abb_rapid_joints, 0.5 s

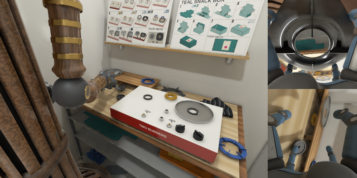R joints 3 -19 -8 96 0 -13 41, 615 -157 898, 89 11 -44, 40 -66 64, 163, tips 0 -92 179, 91 0 179, 0 92 179, -93 -1 179. L joints -5 -49 -6 138 0 -81 -71, 219 166 947, 14 -10 -98, -17 98 -12, 195, tips 0 126 167, 127 0 167, 0 -127 167, -127 0 167. Torso joints 616. Base. Camera -374 -473 1362, 88 11 -47, 12 -99 -1
T_ROB_R: MoveAbsJ [2.5,-19.1,-8.4,95.8,0.4,-13.0,41.1], vmax, fine, tool0;
T_ROB_R: g_MoveTo 163.5;
T_ROB_R: Set_thumb [0.0,-91.5,178.9];
T_ROB_R: Set_index [91.5,-0.1,179.2];
T_ROB_R: Set_middle [-0.3,91.5,179.0];
T_ROB_R: Set_ring [-92.7,-0.7,178.7];
T_ROB_L: MoveAbsJ [-4.9,-48.7,-6.3,138.4,-0.2,-80.9,-71.0], vmax, fine, tool0;
T_ROB_L: g_MoveTo 195.4;
T_ROB_L: Set_thumb [0.0,126.4,167.2];
T_ROB_L: Set_index [126.6,0.3,167.4];
T_ROB_L: Set_middle [0.1,-126.8,167.5];
T_ROB_L: Set_ring [-126.8,0.3,167.5];
Set_torso [615.7];
Set_base [0.0,0.0,0.0];

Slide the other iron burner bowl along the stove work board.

T_ROB_R: MoveAbsJ [4.3,-20.6,-10.2,96.7,-0.9,-12.4,41.7], vmax, fine, tool0;
T_ROB_R: g_MoveTo 164.2;
T_ROB_R: Set_thumb [0.0,-91.7,178.8];
T_ROB_R: Set_index [91.8,-0.1,179.1];
T_ROB_R: Set_middle [-0.3,91.9,179.0];
T_ROB_R: Set_ring [-91.7,-0.6,178.7];
T_ROB_L: MoveAbsJ [-4.9,-48.8,-6.3,138.5,-0.2,-80.9,-71.0], vmax, fine, tool0;
T_ROB_L: Set_thumb [-5.0,84.4,178.2];
T_ROB_L: Set_index [60.5,0.2,180.4];
T_ROB_L: Set_middle [0.1,-59.8,179.5];
T_ROB_L: Set_ring [-63.8,0.2,179.4];
Set_base [0.1,0.0,0.0];
